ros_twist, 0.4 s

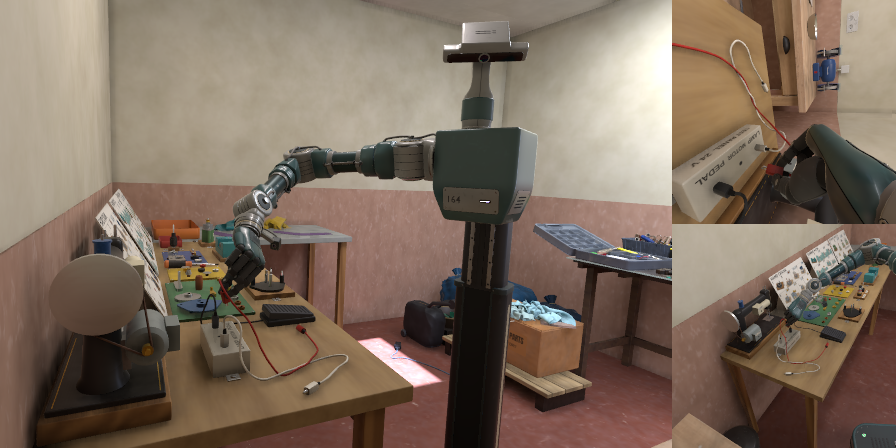R 560 -298 958, 66 -10 -74, 13 99 -2, 2, tips 16 33 124, 16 57 126, 7 45 63, -10 43 56, -22 42 51. Base. Camera 1064 392 1203, -77 -63 -12, -64 77 4

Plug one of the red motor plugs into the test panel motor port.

twist: {linear: {x: 0.015, y: 0.003, z: -0.024}, angular: {x: -0.01, y: -0.20, z: -0.19}}
gripper: {position: 0.000}
thumb: {thumb_x: -0.002, thumb_y: -0.017, thumb_z: 0.005}
index: {index_x: -0.004, index_y: 0.014, index_z: 0.003}
middle: {middle_x: 0.000, middle_y: 0.000, middle_z: 0.000}
ring: {ring_x: 0.000, ring_y: 0.000, ring_z: 0.000}
little: {little_x: 0.000, little_y: 0.000, little_z: 0.000}
cmd_vel: {linear: {x: 0.000, y: 0.000}, angular: {z: 0.000}}
